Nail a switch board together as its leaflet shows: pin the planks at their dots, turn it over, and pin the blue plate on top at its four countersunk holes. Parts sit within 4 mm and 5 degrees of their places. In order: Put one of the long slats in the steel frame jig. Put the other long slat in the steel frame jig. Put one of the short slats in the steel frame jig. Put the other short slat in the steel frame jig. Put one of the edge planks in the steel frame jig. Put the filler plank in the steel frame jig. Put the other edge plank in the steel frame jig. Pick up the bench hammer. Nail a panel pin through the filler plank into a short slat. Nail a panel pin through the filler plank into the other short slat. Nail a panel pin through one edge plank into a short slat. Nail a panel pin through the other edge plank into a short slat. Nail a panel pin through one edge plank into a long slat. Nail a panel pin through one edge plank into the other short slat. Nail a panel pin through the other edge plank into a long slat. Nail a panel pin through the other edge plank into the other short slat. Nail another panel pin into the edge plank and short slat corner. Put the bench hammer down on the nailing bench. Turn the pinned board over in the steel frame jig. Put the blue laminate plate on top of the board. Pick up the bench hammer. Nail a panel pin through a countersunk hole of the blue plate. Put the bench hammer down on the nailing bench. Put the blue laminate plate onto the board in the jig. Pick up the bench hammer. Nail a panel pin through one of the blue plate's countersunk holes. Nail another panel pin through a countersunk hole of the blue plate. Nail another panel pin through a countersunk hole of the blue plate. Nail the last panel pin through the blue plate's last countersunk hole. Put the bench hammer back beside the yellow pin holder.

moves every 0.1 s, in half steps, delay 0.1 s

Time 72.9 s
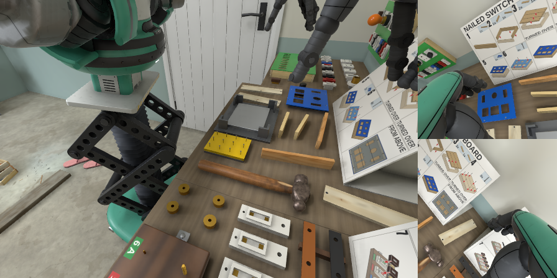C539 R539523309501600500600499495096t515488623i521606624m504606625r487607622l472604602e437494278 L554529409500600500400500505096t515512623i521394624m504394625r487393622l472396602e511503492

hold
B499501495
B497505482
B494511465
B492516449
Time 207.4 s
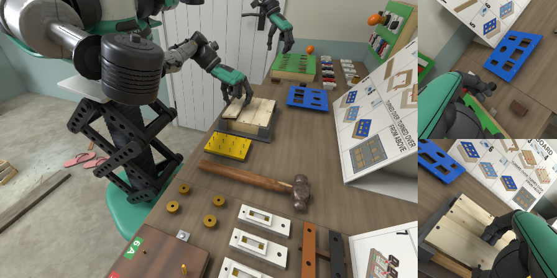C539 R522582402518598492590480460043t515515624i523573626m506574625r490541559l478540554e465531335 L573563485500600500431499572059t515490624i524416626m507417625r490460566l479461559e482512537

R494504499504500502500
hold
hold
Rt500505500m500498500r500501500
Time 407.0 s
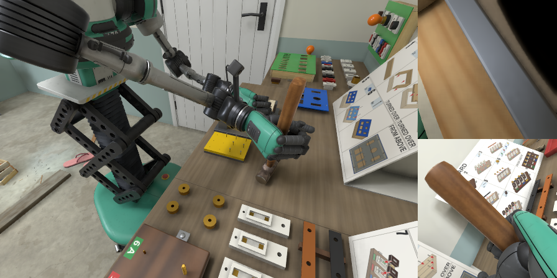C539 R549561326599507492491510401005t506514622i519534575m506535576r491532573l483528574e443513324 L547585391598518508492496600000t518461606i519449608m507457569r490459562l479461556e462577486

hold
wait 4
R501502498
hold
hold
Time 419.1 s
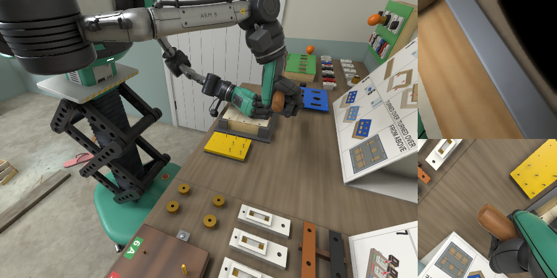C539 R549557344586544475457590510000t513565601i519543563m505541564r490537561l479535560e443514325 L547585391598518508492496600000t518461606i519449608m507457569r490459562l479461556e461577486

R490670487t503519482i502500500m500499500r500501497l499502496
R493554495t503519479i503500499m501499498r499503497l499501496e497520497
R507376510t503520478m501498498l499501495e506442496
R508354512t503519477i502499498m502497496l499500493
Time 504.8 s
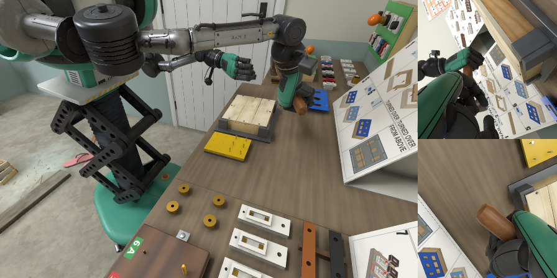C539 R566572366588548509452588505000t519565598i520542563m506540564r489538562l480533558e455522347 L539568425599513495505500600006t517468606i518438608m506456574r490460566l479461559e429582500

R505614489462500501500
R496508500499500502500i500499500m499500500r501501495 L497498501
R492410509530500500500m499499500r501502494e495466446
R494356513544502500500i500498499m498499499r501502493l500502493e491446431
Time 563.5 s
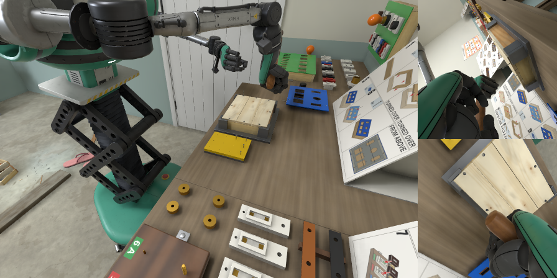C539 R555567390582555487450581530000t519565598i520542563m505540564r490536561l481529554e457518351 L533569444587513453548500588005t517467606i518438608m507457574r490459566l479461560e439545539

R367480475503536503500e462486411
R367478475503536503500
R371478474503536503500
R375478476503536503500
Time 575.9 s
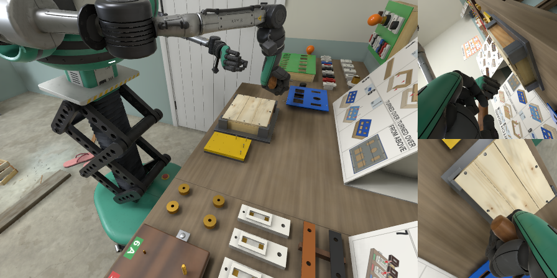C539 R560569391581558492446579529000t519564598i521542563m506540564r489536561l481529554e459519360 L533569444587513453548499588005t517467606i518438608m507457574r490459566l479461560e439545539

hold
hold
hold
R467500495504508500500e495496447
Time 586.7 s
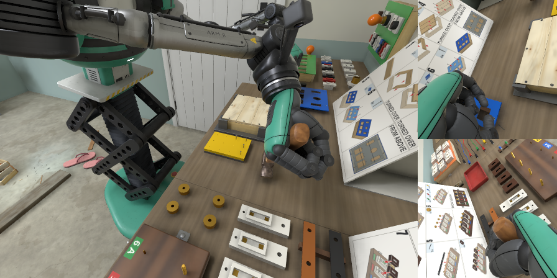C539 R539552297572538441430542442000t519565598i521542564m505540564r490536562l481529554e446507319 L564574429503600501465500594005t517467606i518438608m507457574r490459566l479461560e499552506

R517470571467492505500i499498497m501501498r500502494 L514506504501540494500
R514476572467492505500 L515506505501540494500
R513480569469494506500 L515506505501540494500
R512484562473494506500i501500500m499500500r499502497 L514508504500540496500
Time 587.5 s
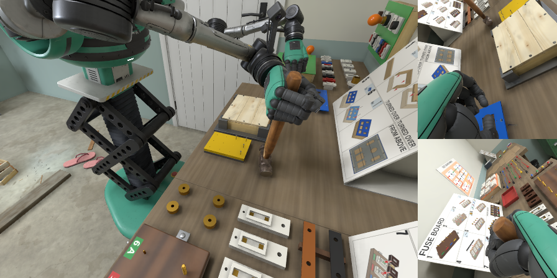C539 R545543320575515436435508425000t519565598i521542564m505540564r490536561l481529554e460506333 L570577430509600497521501598005t517467606i518438608m507457574r490459566l479461560e505548496

Ri499498498r499502494 L507554503502528496500
R500500500500500500500 L503574503501516498500
L499570502501506498500
L499548502
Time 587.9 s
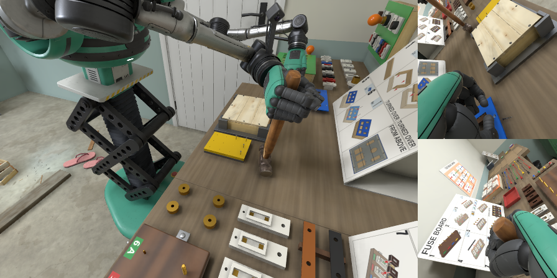C539 R545543321576515436435507424000t519565598i520542563m505540564r490536561l481529554e460506334 L572587430510599496541500591005t517467606i518438608m507457574r490459566l479461560e507547491

L499524502
hold
hold
Rt504511486i500498503m500498503r500499501l502500499
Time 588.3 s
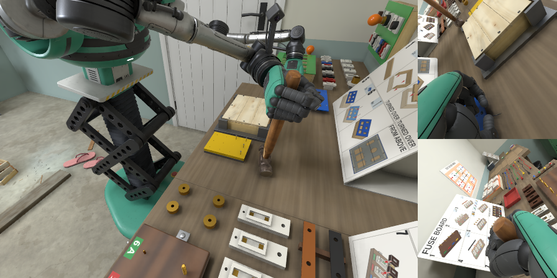C539 R545543321576514436435506424000t519565598i520542563m505540564r490536561l481529554e460506334 L572594431511599496541499591005t517467606i518438608m507457574r490459566l479461560e506549490

Rt493480517i500498504m500500507r500500507l501501508
Rt491471519i500498505m501501509r500500508l502501509
Rt492470518i500499505m501501509r500501509l502501509
Rt497464512i500498504m500498505r500498504l501502509
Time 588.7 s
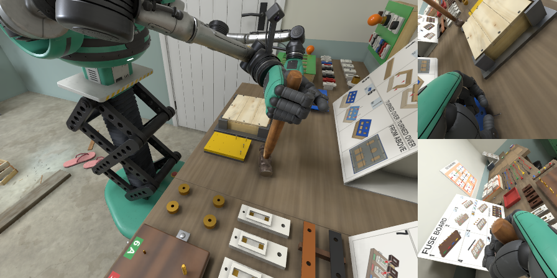C539 R545543321576515436435506424000t513544614i520540568m505540572r490535568l482529562e460506334 L572594431511599496541499591005t517467606i518438608m507457574r490459566l479461560e506549490

Rt502463507i500497503m500496502r500496502l501501507
R498498499498500499500t505470504m500496501r500496501l501499504
Rt505485501i499497503m500497502r500497500l502497501
Rt502496500m500498501l502498501
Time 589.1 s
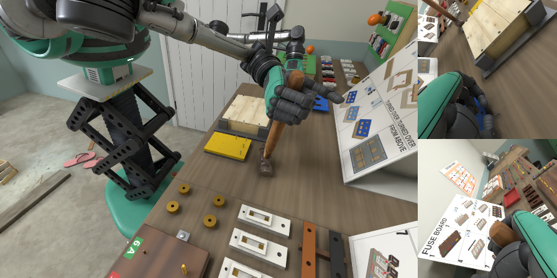C539 R545543321576514436435506424017t515504624i520537572m505536576r491532573l482528570e460506334 L572594431511599496541499591005t517467606i518438608m507457574r490459566l479461560e506549490

Ri499498503l502499502
Rt501500500i500498503
Rt503500500l502500501
Rt502500500
R500504500498496499500t502500500
R502510505500488496500t502499500
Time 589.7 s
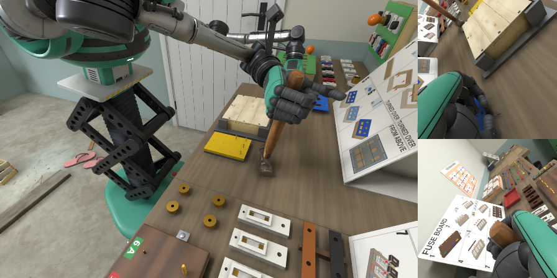C539 R545543321576514436435506424016t518503624i520533577m505534576r491531572l482526571e460506334 L572594431511599496541499591005t517467606i518438608m507457574r490459566l479461560e506549490

R503514508501482494500
R502516510502480495500
R502516510502480495500t502500500
R502516510501478494500
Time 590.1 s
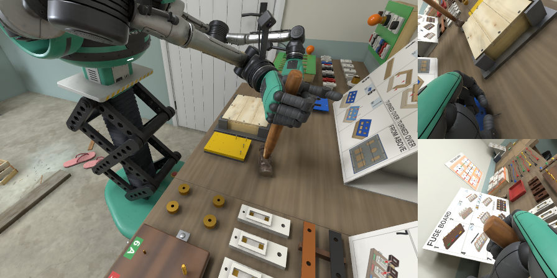C539 R546545323582511444443508418017t520502624i520533577m505534576r491531572l482526571e458507331 L572594431511599496541499591005t517467606i518438608m507457574r490459566l479461560e506549490

R502516510501478494500
R503514508501480494500
R502510505502486495500
R501506503
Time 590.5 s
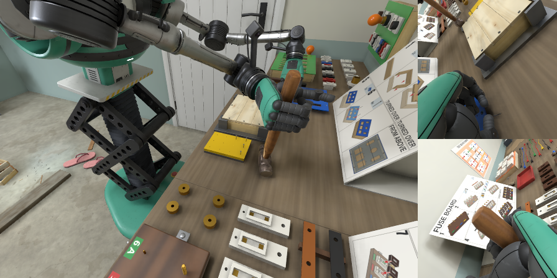C539 R547548325590508456456511411017t521502624i520533577m505534576r491531572l482526571e456507328 L572594431511599496541499591005t517467606i518438608m507457574r490459566l479461560e506549490

hold
hold
hold
Rt506488500i500501496m500501494r500501494l500503499
Rt507500500i500501495m500500493r500500492l500502498
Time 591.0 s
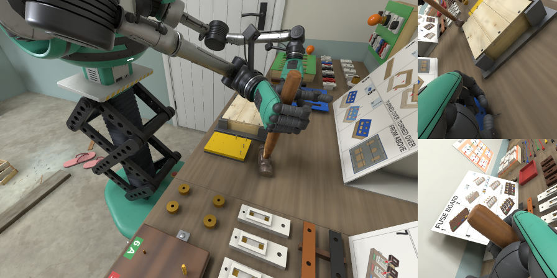C539 R547549326591507459458512410017t521502624i520533577m505534576r491531572l482526571e455507327 L572594431511599496541499591005t517467606i518438608m507457574r490459566l479461560e506549490

Rt502519501m500501493r500500493l500502497
Rt489525502i500502496m500502495r500502495l501502496
Rt487518502r500502496
Ri500502497m500503497r500503496l501502497
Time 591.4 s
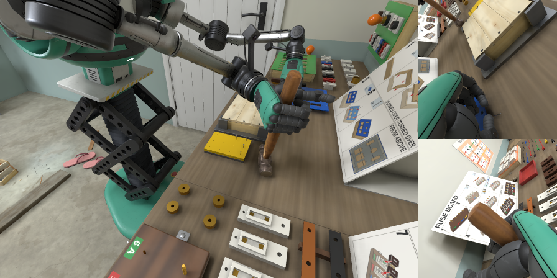C539 R547549326591507459458512410007t523513625i520535571m505536568r491532565l481528567e455507327 L572594431511599496541499591005t517467606i518438608m507457574r490459566l479461560e506549490

Ri500503497m500503497r499503496l500502497
Rr499502496l500502497
Ri501503497m500503497r499502495l500502497
Ri501503497m500503497l500502497
Rm500503497r499502495l500502497
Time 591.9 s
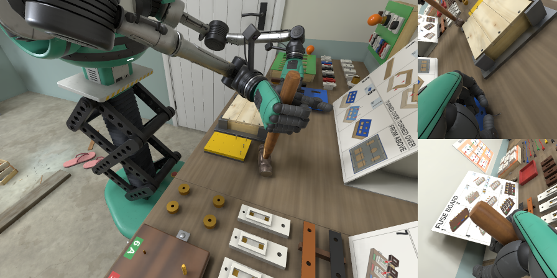C539 R547549326591507459458512410004t514520626i520540566m505540564r490534562l480531562e455507327 L572594431511599496541499591005t517467606i518438608m507457574r490459566l479461560e506549490

Ri500503498m500503498l501503496
hold
Rt508493498m500499500r500503498l502503496
Rt509494498i500501498l503503496
Rt508495498i500500497m500498499r501504498l503503495
Rt498499499i501500496r500503497l503502494
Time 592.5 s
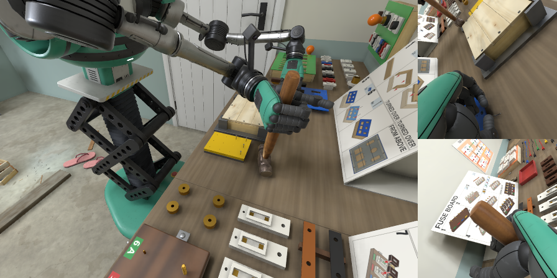C539 R547549326591507459458512410010t520516625i520542564m505540565r490535562l480533560e455507328 L572594431511599496541499591005t517467606i518438608m507457574r490459566l479461560e506549490

Rt492500500m500499498r500503496l501501494
Rt491501500m500500498r499502495l500500493
Rt494501500i500502498m500502499r498501494l498500494
hold
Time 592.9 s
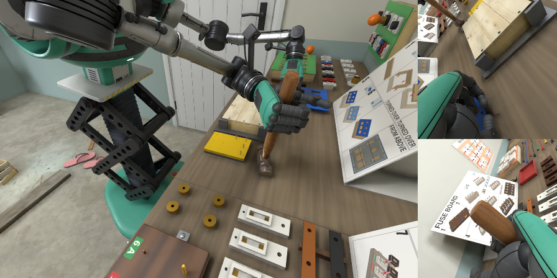C539 R547549326591508459458512410010t516515624i521541563m505539564r491536561l481533559e455507327 L572594431511599496541499591005t517467606i518438608m507457574r490459566l479461560e506549490

hold
hold
L501514498500504500500
L502528496500506500500
L502532495500506500500
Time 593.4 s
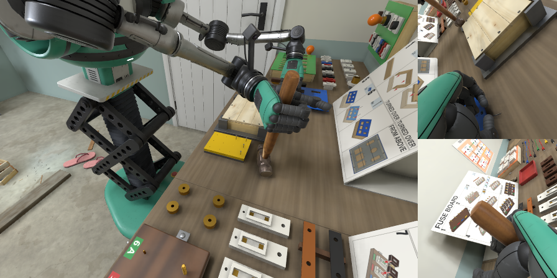C539 R547549326591507459458512410010t513516624i521542563m505540564r490535561l479532559e455507327 L572594431511599496542499591005t517467606i518438608m507457574r490459566l479461560e506549490

L503524497
L503514499
hold
hold
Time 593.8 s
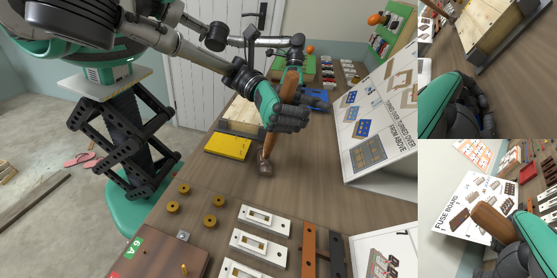C539 R547549326591508459458512410010t513516624i521542563m505540564r490535561l479532559e455507327 L572600430511599495544500590005t517467606i518438608m507457574r490459566l479461560e506550487

hold
hold
L500502500
L502502501
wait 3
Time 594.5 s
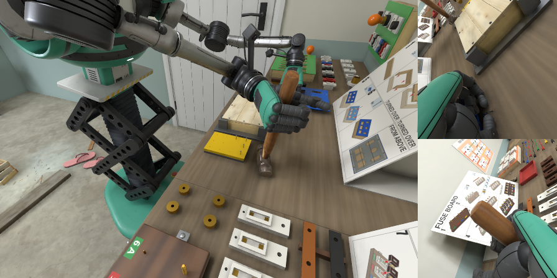C539 R547549326591507459458512410010t513516624i521542563m505540564r490535561l479532559e455507327 L572600430511599495544499590005t517467606i518439608m507457574r490459566l479461560e507550487

Lt500496500i500505500
hold
hold
Lt500498500i500505500
hold
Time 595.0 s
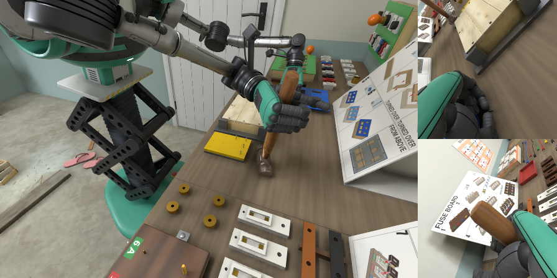C539 R547549326591507459458512410010t513516624i521542563m505540564r490535561l479532559e455507327 L573600430511599495544499590000t517464606i518443608m507457574r490459566l479461560e507550487

Lt500498500i500505500
Lt500498500i500504500
Lt500496500
Lt500496500
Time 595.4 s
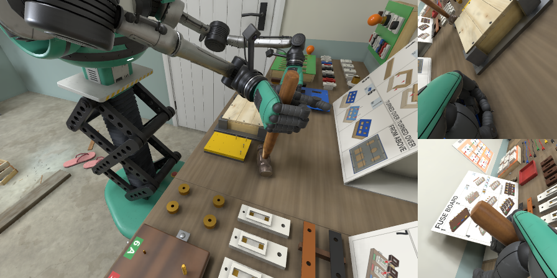C539 R547549326591507459458512410010t513516624i521542563m505540564r490535561l479532559e455507327 L573600430511599495544499590000t517462607i519448608m507457574r490459566l479461560e507550487

L500502500t500500499i500501500
Lt500499498i500502499m500500499r500500499l500500499
Lm500500498r500500497l500500498
Lm500500497
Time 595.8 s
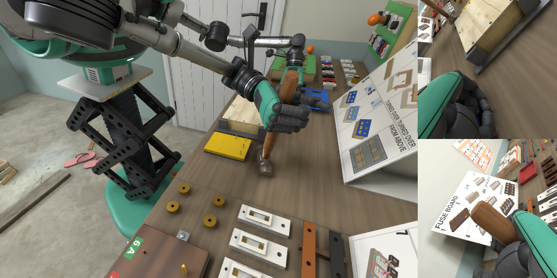C539 R547549326591507459458512410010t513516624i521542563m505540564r490535561l479532559e455507327 L573600430511599495544499590000t517461606i519448607m507457573r490459565l479461559e507550487

Li500502499r500500497l500500498
L497498501m500500498l500499498
L497496503
L492492503
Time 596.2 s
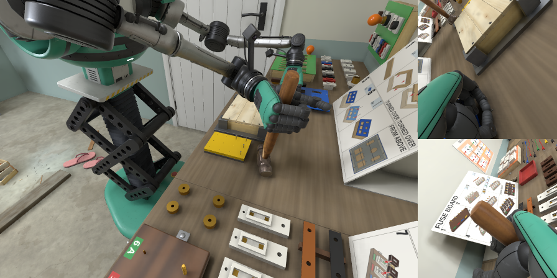C539 R547549326591507459458512410010t513516624i521542563m505540564r490535561l479532559e455507327 L572600430511599495544499590000t517461606i519449607m507457570r490459562l479460556e507550487

L488488503
L485480504
L486472507m500500499
L491466505
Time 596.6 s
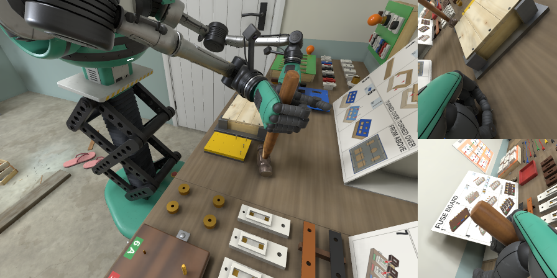C539 R547549326591507459458512410010t513516624i521542563m505540564r490535561l479532559e455507327 L570597431511599495544499590000t517461606i519449607m507457570r490459562l479460556e505551490

L492466503
L497478501
hold
L498500499499502502500
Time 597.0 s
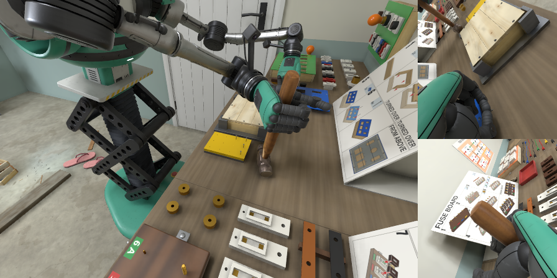C539 R547549326591507459458512410010t513516624i521542563m505540564r490535561l479532559e455507327 L569592432511599495544499590000t517461606i519449607m507457569r490459562l479460556e505550493

L498500499
hold
hold
R496500485507502499500 L484466506
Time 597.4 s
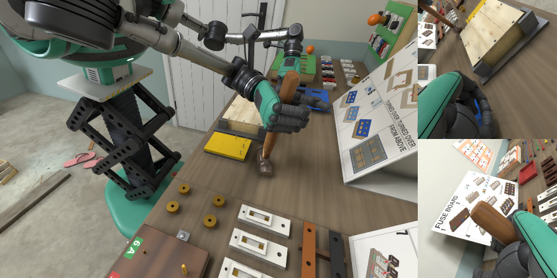C539 R547549326591507459458512410010t513516624i521542563m505540564r490535561l479532559e455507327 L569592432510599495545500589000t517461606i519449607m507457569r490459562l479460556e505550492

R494502469514504497500 L467436510498500495500
R489504450525508498500 L461428505492498483500
R486506437532512497500 L463446495487498475500e469510567
R487506431535514496500e464494467 L473464488484498467500
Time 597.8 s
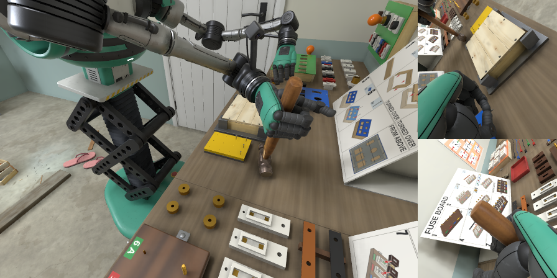C539 R546550319589512456455524414010t513516624i521542563m505540564r490535561l479532559e452507324 L563581433518598492544500590000t517461606i519449607m507457569r490459562l479460556e503551500

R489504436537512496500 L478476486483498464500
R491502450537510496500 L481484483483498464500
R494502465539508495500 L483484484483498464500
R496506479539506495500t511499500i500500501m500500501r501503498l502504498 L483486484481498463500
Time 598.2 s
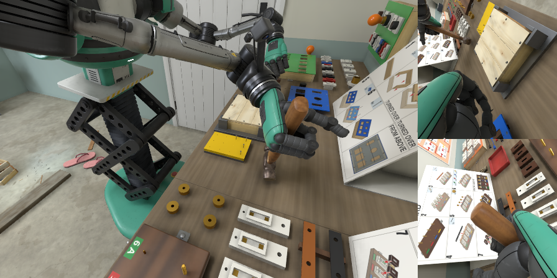C539 R544552307586519453450545426010t513516624i521542563m505540564r490535561l479532559e446507318 L560576429541589481543499590000t517461606i519449607m507457569r490459562l479460556e495554511

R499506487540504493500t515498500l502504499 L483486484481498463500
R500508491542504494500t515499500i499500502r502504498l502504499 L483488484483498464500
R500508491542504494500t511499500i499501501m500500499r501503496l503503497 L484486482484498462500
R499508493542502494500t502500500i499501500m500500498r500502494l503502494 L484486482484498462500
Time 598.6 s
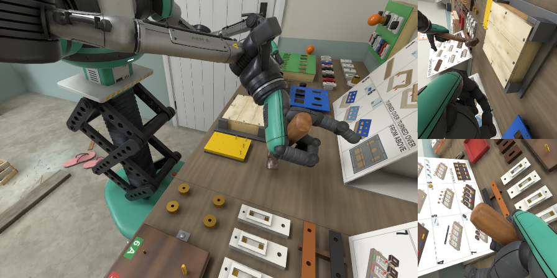C539 R544554304586526456450565442012t528514624i520542565m505540565r491537562l480535561e441508315 L558572425563573472541500591000t517461606i519449607m507457569r490459562l479460556e487557518

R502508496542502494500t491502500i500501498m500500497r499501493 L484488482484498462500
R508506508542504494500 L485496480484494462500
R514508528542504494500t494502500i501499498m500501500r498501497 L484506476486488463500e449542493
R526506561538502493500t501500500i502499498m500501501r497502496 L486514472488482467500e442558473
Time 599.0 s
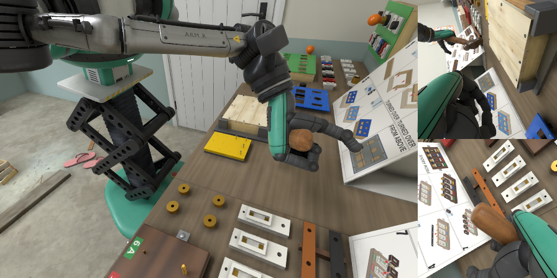C539 R545557304586532461453580462011t522515624i520542564m505540563r491537561l481535560e438510313 L555570421580550468538499593000t517461606i519449607m507457569r490459562l479460556e479560522

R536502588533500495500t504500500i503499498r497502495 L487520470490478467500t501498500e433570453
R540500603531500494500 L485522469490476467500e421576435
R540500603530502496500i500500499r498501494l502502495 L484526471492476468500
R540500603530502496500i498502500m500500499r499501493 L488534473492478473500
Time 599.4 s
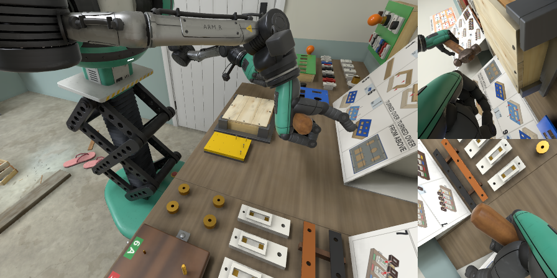C539 R553558322588535467457588479011t525514624i523541563m505541565r490537561l480535560e444511317 L553573415593529478523499597000t517461606i519449607m507457569r490459562l479460556e466573514

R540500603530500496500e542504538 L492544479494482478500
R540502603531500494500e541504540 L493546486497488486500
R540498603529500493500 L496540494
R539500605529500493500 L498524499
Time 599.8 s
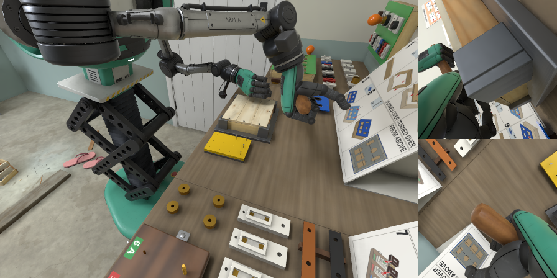C539 R562559342589536472461592495012t525514624i521542564m505540564r490536561l480535560e454512325 L552581411598515487513500599000t517461606i519449607m507457569r490459562l479460556e451583501

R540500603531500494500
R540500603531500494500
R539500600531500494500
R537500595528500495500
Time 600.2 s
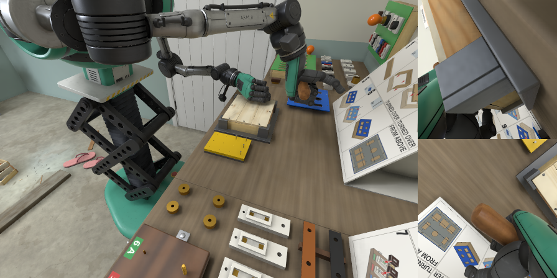C539 R570559363590536478465593511012t526514624i521542564m505540564r490536561l480535560e462515336 L552583412598515488513500599000t517461606i519449607m507457569r490459562l479460556e450583500

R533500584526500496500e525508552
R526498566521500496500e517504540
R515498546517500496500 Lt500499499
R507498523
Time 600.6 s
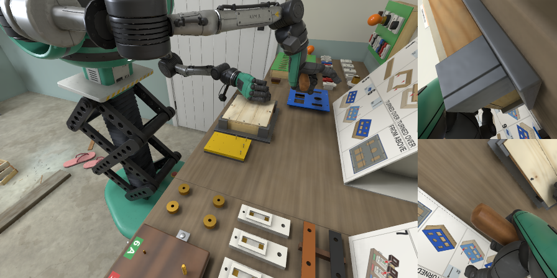C539 R577560379591536482468592523012t526514624i521542564m505540564r490536561l480535560e468517347 L552583412598515488513500599000t517461606i519449607m507457569r490459562l479460556e450583500

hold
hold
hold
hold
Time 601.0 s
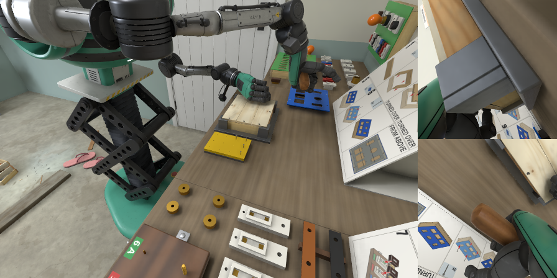C539 R578560381592536483469592524012t526514624i521542564m505540564r490536561l480535560e469517350 L552583412598515487513500599000t517461606i519449607m507457569r490459562l479460556e450583500

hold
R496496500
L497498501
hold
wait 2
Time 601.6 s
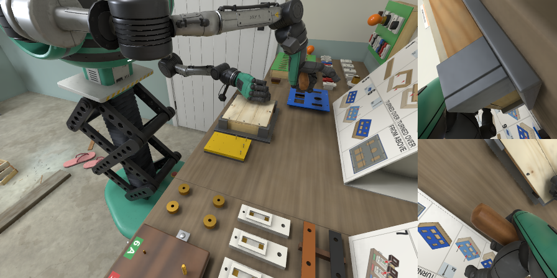C539 R578560381592536483469592524012t526514624i521542564m505540564r490536561l480535560e469517349 L552583412598515487513500599000t517461606i519449607m507457569r490459562l479460556e450583501

R489498495 L492474503i500500499
R479500489505502502500 L482452501t501501500i500497500m499500502r500500502l500500501
R468502479504504502500 L464442482t500504500i499493500l500501503
R460504476504504502500 L449450458499498497500t500505501i499492501m500500502r500501503
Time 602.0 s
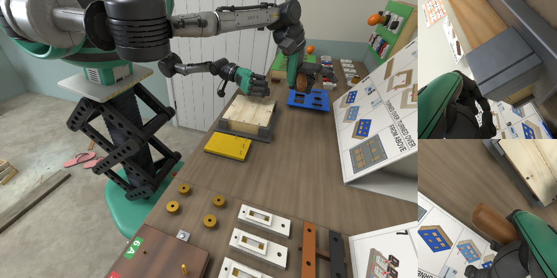C539 R575560379591536482468592524012t526514624i521542564m505540564r490536561l480535560e468517347 L550577412598515487513500599000t518461606i519447607m506457570r491459563l479460556e449583501

R454506471503504503500 L441470435m500500502r499500502l500501502
R450506469503504503500 L439492421501496498500t500502500m500500502r499500502e457514429
R448506469502504505500 L437504414500496500500m500500502r500500501e469508436
R448506469502504505500 L438504412498496499500m500500502e475504443
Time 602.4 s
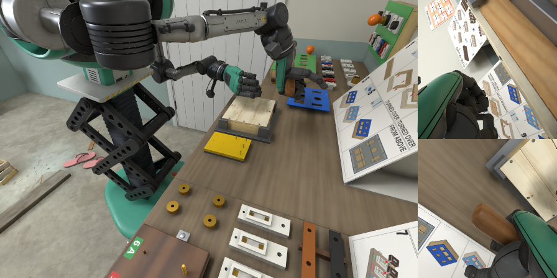C539 R566562373590537478468592523012t526514624i521542564m505540564r490536561l480535560e463517338 L538572398598514489511500599002t517466606i518440608m506457573r490460565l478461559e441586489

R449506467502506505500 L440506413498496499500e478502445
R451506468503506503500 L440504413501496498500e483500444
R450506469503506503500 L438506412e487498449
R452506470503504503500 L439510414501498498500e497498453
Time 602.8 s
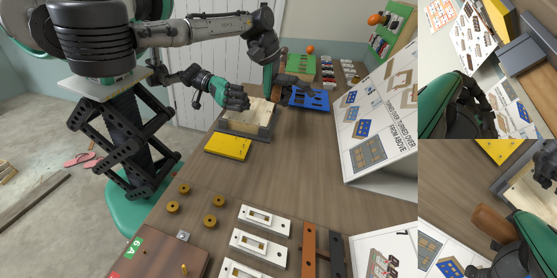C539 R556564367589538474466592521012t526514624i521542564m505540564r490536561l480535560e457517329 L526573381599513492508500600003t517466606i518440608m506457574r490460566l478461559e437586477

R456506472503504503500 L445528426e505498467
R460506476503504503500 L457550440500498500500e517500481
R467504481503504503500 L476566465e530502502
R472502484 L490568487e538504517
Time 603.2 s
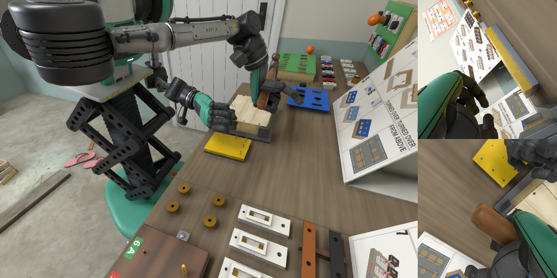C539 R547566361587539471465592520012t526514624i521542564m505540564r490536561l480535560e451517323 L516580366599513494506500600003t517466606i518440608m506457574r490460566l478461559e437586470

R480500487505504502500 L500558500500500500500e541504522
R484498491 L501540503e536502518
R489498495 L501520503e524500510
hold
